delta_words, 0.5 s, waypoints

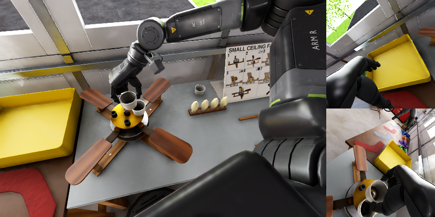R -120 369 329, 1 100 1, -95 1 -31, 34, tips 15 13 124, 15 78 126, 6 45 63, -10 43 56, -22 42 51. L -521 316 160, 0 100 0, 47 0 -88, 96, tips 15 12 123, 21 -106 124, 4 -106 125, -13 -107 122, -28 -104 102. Base. Head -28 52. Camera 642, 0 79 61, 100 0 0

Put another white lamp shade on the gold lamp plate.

R left 22 down 54 near 28 ccw 1 close 15t501512499i501488499m500499501r500500500l501499501 L right 1 B500500500 E501500
